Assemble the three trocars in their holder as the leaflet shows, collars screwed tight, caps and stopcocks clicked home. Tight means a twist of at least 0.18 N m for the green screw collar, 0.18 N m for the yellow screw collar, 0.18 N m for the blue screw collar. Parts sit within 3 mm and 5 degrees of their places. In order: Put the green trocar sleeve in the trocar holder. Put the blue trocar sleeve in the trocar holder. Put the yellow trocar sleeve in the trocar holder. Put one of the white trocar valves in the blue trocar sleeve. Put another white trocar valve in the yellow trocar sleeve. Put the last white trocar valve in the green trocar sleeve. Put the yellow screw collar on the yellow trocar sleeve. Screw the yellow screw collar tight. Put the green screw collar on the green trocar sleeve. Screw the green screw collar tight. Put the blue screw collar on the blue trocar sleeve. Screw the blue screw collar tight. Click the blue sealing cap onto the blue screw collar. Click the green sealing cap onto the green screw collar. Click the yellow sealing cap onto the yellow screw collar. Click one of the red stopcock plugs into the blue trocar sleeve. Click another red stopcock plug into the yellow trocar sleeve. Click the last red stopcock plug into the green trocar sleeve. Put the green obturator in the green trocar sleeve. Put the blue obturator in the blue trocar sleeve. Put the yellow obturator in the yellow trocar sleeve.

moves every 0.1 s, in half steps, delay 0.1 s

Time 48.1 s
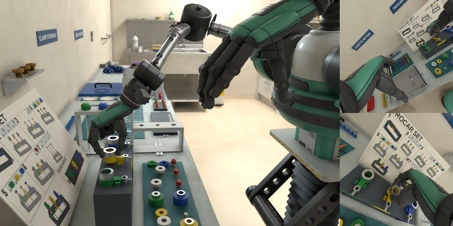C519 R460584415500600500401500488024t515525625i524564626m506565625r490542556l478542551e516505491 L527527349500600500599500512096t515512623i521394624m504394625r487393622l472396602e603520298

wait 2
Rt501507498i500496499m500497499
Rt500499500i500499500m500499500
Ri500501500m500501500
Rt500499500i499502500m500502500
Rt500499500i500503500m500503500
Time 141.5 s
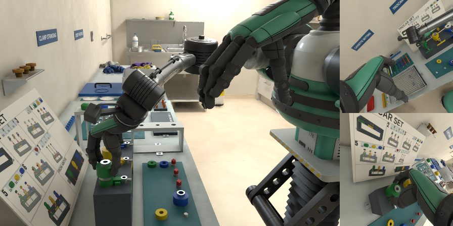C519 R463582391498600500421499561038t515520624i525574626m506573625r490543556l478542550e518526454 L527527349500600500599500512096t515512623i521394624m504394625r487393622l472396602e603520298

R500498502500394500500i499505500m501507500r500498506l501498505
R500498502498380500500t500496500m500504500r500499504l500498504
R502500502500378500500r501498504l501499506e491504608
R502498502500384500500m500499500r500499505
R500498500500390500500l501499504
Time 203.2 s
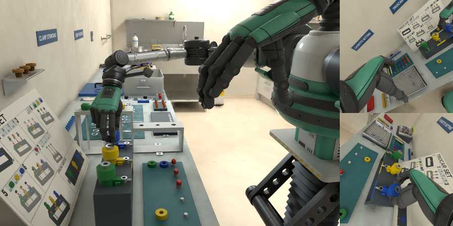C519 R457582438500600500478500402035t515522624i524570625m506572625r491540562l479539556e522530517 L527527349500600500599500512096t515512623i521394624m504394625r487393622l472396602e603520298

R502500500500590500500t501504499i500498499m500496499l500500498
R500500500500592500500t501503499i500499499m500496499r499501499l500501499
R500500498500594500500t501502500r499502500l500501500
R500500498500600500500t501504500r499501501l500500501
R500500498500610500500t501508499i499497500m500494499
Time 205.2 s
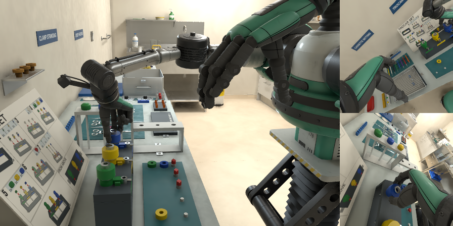C519 R457582438499600500520500598038t516520624i523572626m507572626r490541563l479539558e513525470 L527527349500600500599500512096t515512623i521394624m504394625r487393622l472396602e603520298

Rt500509499i500497499m499495499r500500499l500500499
Rt500512498i499495499m499493498r500500497l500500498
R500498500500498500500t500506499i500497500m500496499r500500499l500500499
R500498500500496500500t500499500i500500501m501500500r500500501l500500501
R500498500500490500500t500498500i500502500m501501500
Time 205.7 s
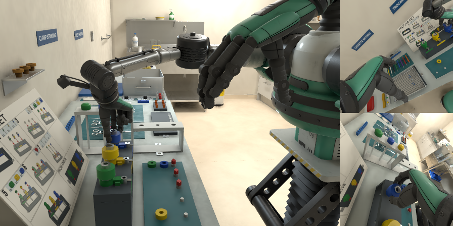C519 R457582438499600500519500598036t515521624i524571625m506572626r490541562l479539556e513525470 L527527349500600500599500512096t515512623i521394624m504394625r487393622l472396602e603520298

R502498500500476500500t500497500i500502500m500502500
R500500500500452500500t500497500i500503500m500502500
R500500500500418500500t500497500i500503500m500503500e499470574
R500498500500394500500t500497500i500505500m500505500r500500501
R502498502500384500500r500500502l500500501
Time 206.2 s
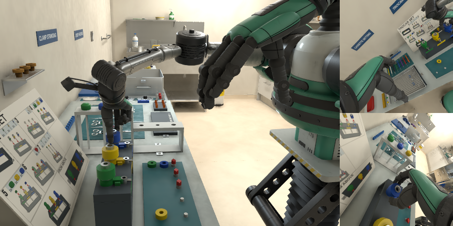C519 R457582438499600500485500599043t515517624i524575626m507575626r490541564l478539558e513522479 L527527349500600500599500512096t515512623i521394624m504394625r487393622l472396602e603520298

R504500500500382500500e516472605
R504500500500380500500
R502500500500380500500l501500501e532486606
R502498500498382498500
R502498500498384498500r500499501e539500591
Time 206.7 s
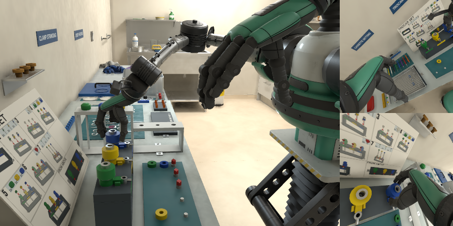C519 R457582438499600500407499537049t515515624i524578625m507579626r490541565l478539559e517516505 L527527349500600500599500512096t515512623i521394624m504394625r487393622l472396602e603520298

R502500502498384500500
R500500502498390500500e528500552
R498500502498404500500
R496498502498414500500
R498502502498418500500
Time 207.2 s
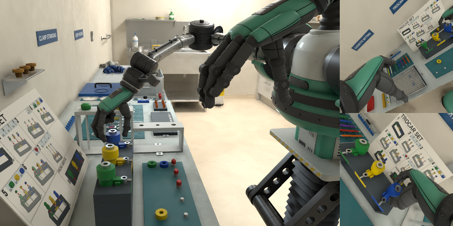C519 R458582438500600500417500444049t515515624i524578625m507579626r490540566l479539559e525516521 L527526349500600500599500512096t515512623i521394624m504394625r487393622l472396602e604520298

R496498500498418500500
R498498500500418500500e486560482
R498500500500410500500e478570463
R500504502500396500500
R500498500498410500500
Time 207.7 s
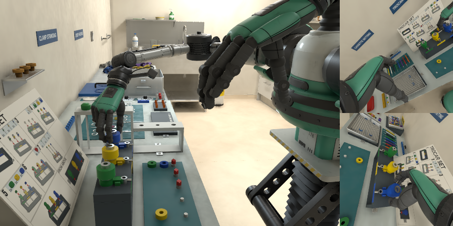C519 R458582439500600501476501403049t515515624i524578625m507579626r490540566l479539559e522528518 L527527349500600500599500512096t515512623i521394624m504394625r487393622l472396602e603520298

R500498498498448500500
hold
hold
hold
hold
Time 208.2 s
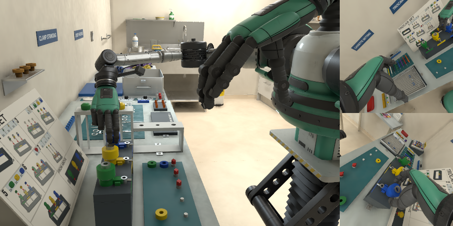C519 R457582438500600499517499402049t515515624i524578625m507579626r490540566l479539559e518532508 L527527349500600500599500512096t515512623i521394624m504394625r487393622l472396602e603520298

hold
hold
R500500502
R500500502
hold
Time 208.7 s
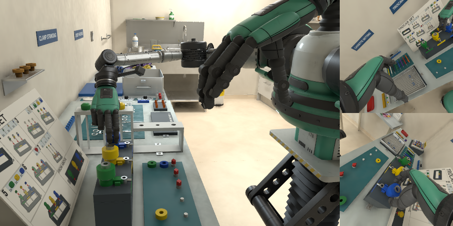C519 R457582438500600500517500401049t515515624i524578625m507579626r490540566l479539559e518532508 L527527349500600500599500512096t515512623i521394624m504394625r487393622l472396602e603520298

hold
Rt500503500i500497500m500496499
R500500500500502500500t500505500i500495500m500494499
R500500500500504500500i500495500
R500500500500506500500t500504500i500496500m500496500
R502498500500518500500t500505499r500500499
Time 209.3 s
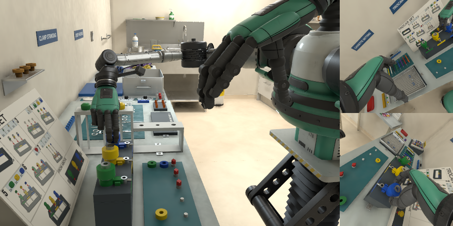C519 R457582439500600500516500401041t515519624i524574626m507575625r490540566l479539559e518532509 L527527349500600500599500512096t515512623i521394624m504394625r487393622l472396602e603520298

R502498500500536500500t501519496i499490498m499491498r500500497l500500498
R500500502502564500500t503534489i498483495m499485494
R500500500502588502500m499485494r500500497l500500497e531474560
R502498500500596502500t503529491i498484496m499485495r500500497
R502498500498594502500t503523494i498487498m500489497r500500497l501501498
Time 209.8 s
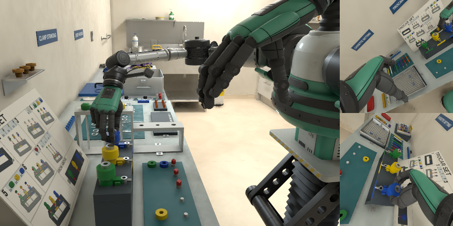C519 R457582439500600501474501403034t515523624i524572625m506572624r490540564l479539557e523530518 L527527349500600500599500512096t515512623i521394624m504394625r487393622l472396602e603520298

R500500498498590500500t502516496i499491498m500492498r500500497l501501498
R500500498498592500500t502511498i499493499m500494499r500500497l501501498
R500500498500594500500t502508499i499495499m500496499l500500498
R500500498500602500500t501506499i499496499m500497499r500501497l500500498
R498500498500612500500t501505499i499497499r500501499
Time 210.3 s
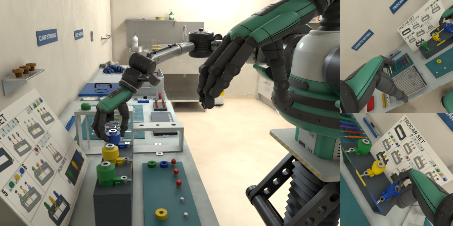C519 R458582438500600499412500452036t515522624i524572625m506572625r490540559l479540554e525524522 L527527349500600500599500512096t515512623i521394624m504394625r487393622l472396602e603520298

R498500500500618500500t501504500i500497500m500498500r499502500e461494425
R498500500500620500500t502505500l500500501
R498498500502622500500t502510498i500495499m500496499
R500500498502622498500t502510498r500501499l500501499e467514389
R500500498502622498500t502507499i499497499m500497499
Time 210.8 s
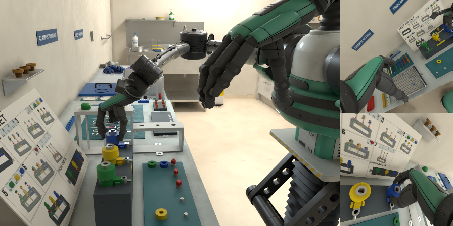C519 R457582438499600498412500548036t515521625i524572626m506572625r490542559l478541553e516524504 L527527349500600500599500512096t515512623i521394624m504394625r487393622l472396602e603520298

R502502500500622498500t502505499m500498499l500500499e482498383
R502502500500622498500r500500501l501499501e492480382
R500498500500622498500t502507499
R502498498500596498500t502512498i499495499m500496499r499500500e507510410
R504500500500550498500t502517497i499492499m500493499r500500499l500501499
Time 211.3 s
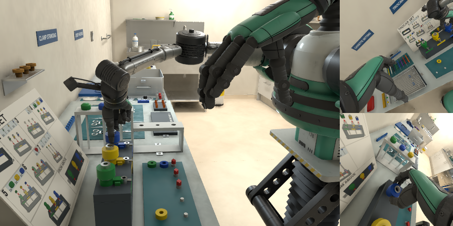C519 R457582438498600499499501600037t515520624i524572625m506572625r490542559l479540553e513524476 L527527349500600500599500512096t515512623i521394624m504394625r487393622l472396602e603520298

R502498500m500492498r500501498
Rt502515497m500493498r500501498l500501498
Rt502511498i499493499m500494499
Rt501506499i500497499m500497499
R500500500500498498500t499500500i500500499m499500500r500499501l500500501
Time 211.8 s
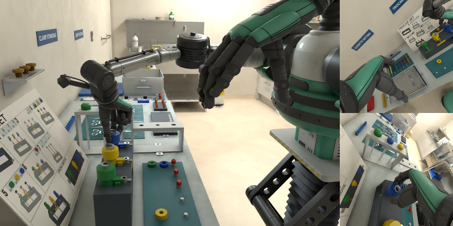C519 R457582438498600500521501598035t515522624i524572626m506572625r490543557l478542551e513525470 L527527349500600500599500512096t515512623i521394624m504394625r487393622l472396602e603520298

R500500500500488498500t500499500i500501500m500501500
R502500500500474500500t500499500i500502500m500502500
R502498500500448500500t500498500i500502500m500502500
R500498502500416500500t500497500i500503500m500503500e497470574
R500498502500394500500t500495500i500505500m500505500r500500502l501498502
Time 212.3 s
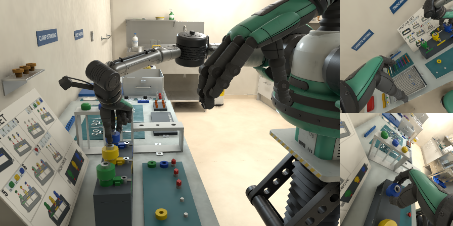C519 R457582438499600500502500600040t515520624i524574625m506574625r490542558l478542552e513523475 L527527349500600500599500512096t515512623i521394624m504394625r487393622l472396602e603520298

R502500502500386500500i500504500r500499504l500499503
R504500500500384500500l501498505e516472603
R504500500500382500500
R502498498500384500500r500500502l501499504e530486602
R502500500500384500500r500500502l500500502
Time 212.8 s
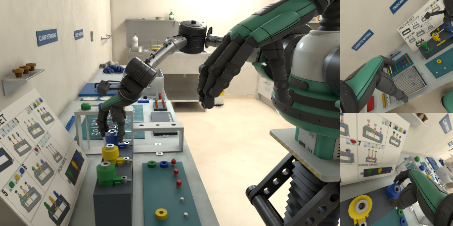C519 R457582438499600500418500557049t515515624i524579625m506579626r490541562l479539557e515516499 L527527349500600500599500512096t515512623i521394624m504394625r487393622l472396602e603520298

R500498500500384500500r500500502l500500502e538500589
R502500502498386498500r500500502
R500500500498394498500r500500502e528498554
R498500502498406500500
R496498500498416502500r500499501
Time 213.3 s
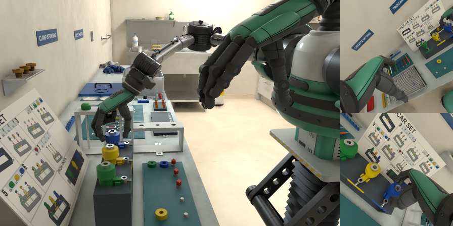C519 R458582438501600500408501461049t515515624i524579625m506579626r490541565l478539560e524516519 L527527349500600500599500512096t515512623i521394624m504394625r487393622l472396602e603520298

R498500502498420500500
R498498500498420500500
R498498500498420500500e488560486
R498500500500410500500e480572467
R500502502500398498500
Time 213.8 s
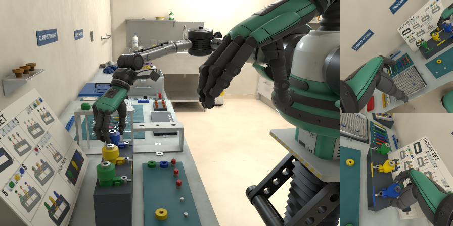C519 R457582438500600500456500410049t515515624i524579625m506579626r490540566l478539560e524524521 L527527349500600500599500512096t515512623i521394624m504394625r487393622l472396602e603520298

R500500500498414500500
R500500498498454500500
hold
hold
hold
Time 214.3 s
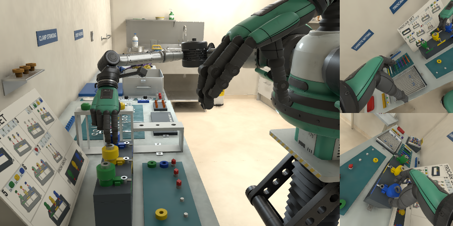C519 R457582438501600499510499400049t515515624i524579625m506579626r490540566l478539560e519532511 L526527349500600500599500512096t515512623i521394624m504394625r487393622l472396602e603520298

hold
Rt500503500i500497500m500496500
R500500500502502500500t500505500i500495500m500495500
R500498500t500505500i500495500m500495500
R500498500500506500500t500504500i500495500m500496500
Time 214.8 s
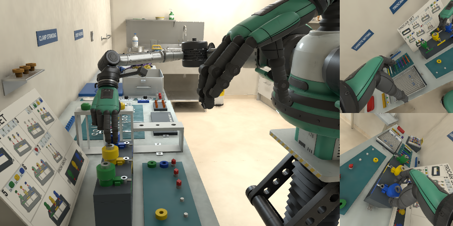C519 R457582439500600500509500400045t515517624i524577625m506576625r490540566l478539560e519532511 L527527349500600500599500512096t515512623i521394624m504394625r487393622l472396602e603520298

R500498500500520500500t500506499m500496499
R500500502500536502500t501520495i499490498m500489497r500501498l501501498
R500500502500560502500t503533489i498484496m500483494r500500497
R500500502500582500500t503531490i498486496r500500497l501500497e528472552
R502500500500592500500t502526493i498487497m499485495r500500497l501500497
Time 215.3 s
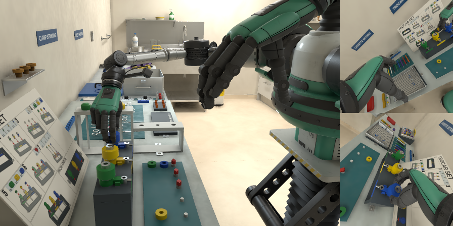C519 R457582439500600500484500401034t515523624i524571625m506573625r490540564l479540558e522531516 L527527349500600500599500512096t515512623i521394624m504394625r487393622l472396602e603520298

R502500500500590500500t501520495i499490498m499487496r500500497
R502500498498588500500t501513498i499494499m500491498r500500497l500500498
R500500500498590500500t501508498i499496499m500493498r500500497l500500498
R500500500500592500500t501506499i499497500m500494499l500500498
R498500500500598500500t500504499i500498500m500495499r500501498l500501498
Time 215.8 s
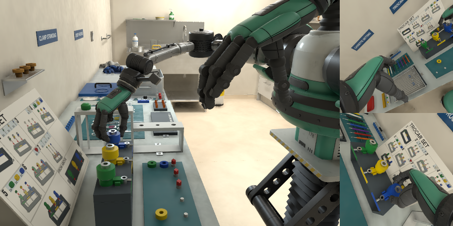C519 R458582438500600499419500441035t515522624i524571625m506573625r490540560l479540554e525523522 L527527349500600500599500512096t515512623i521394624m504394625r487393622l472396602e603520298

R498500498500606500500t500503500i500499500m500496499
R498500498500614500500t500503500r499502500l500501500
R498500500500618500500t500503500r500501502l500500502e460504413
R498500500502618500500m500497500
R500500500502616500500t500503500i499500500r500499503l501499502e467508391
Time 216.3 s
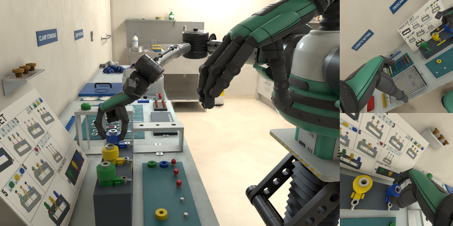C519 R457582438499600498404500530037t515521625i524571625m506573625r490542559l478541553e518523509 L527527349500600500599500512096t515512623i521394624m504394625r487393622l472396602e603520298

R500500498500616498500m500498500l501499502
R500502500500618498500t501503499m500498499r500499502e485498389
R502502500500618498500t501502499r500500502l500500502e493482388
R500498500500616500500
R500498498500596500500t501505499e505512410
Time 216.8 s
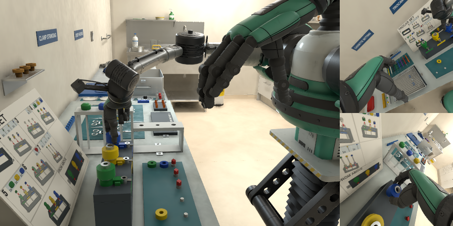C519 R457583439499600499476500597038t515520624i523572625m506572626r490540562l479540556e513523482 L527527349500600500599500512096t515512623i521394624m504394625r487393622l472396602e603520298

R502500498500552500500t502510499i500497500m500495499r500500499l500500499
R500498500500516500500t502514498i500494499m500493498r500500497l500500498
Rt502515497i500492498m500491497
Rt501511498i500494499m500493498r500500497l501501498
Rt500508498i499496499m500495498r500500497l501501498
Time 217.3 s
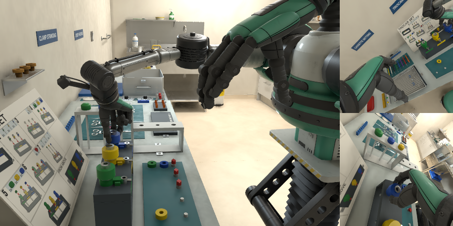C519 R457582438499600500519500598035t516522624i524572625m506572626r490541561l478540555e513525470 L527527349500600500599500512096t515512623i521394624m504394625r487393622l472396602e603520298

R500500500t500504499i499498499m500497499r500500499l500500499
R500500500500498500500t500501500i500499500m500499500r500500501l500499501
R500500500500490500500t501500500i500501500m500501500
R500498500500476500500t500499500i500502500m500502500l500500501
R500498502500450500500t500499500i500502500m500503500
